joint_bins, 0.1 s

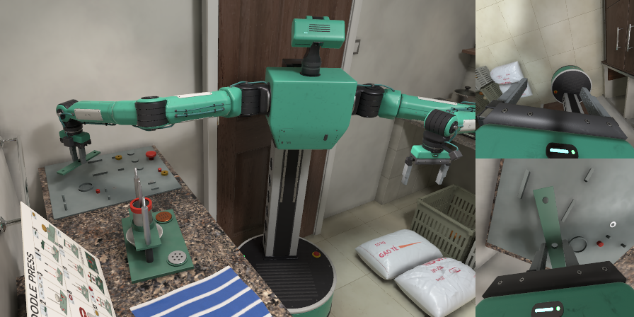R joints 98 53 96 68 81 80 87, 127 -913 95, -1 -1 -100, 45 89 -1, 32. L joints 84 68 -72 126 96 -101 58, 448 316 188, 0 0 -100, 0 -100 0, 110. Torso joints 684. Base. Camera 1448 -391 814, -88 7 -47, 7 100 3

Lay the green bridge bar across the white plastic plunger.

131 117 125 137 127 129 123 0 128 128 128 128 128 128 128 255 128 128 128 128
